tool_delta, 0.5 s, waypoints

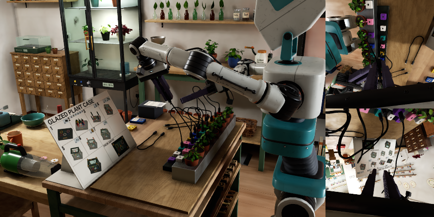R 80 469 1433, -93 28 -23, 11 -39 -91, 21. L 11 439 1392, 42 88 23, -90 36 27, 11. Base. Camera 721, -1 33 94, 100 3 0

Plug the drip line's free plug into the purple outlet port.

R476429474520519566500 L605526497487493520489
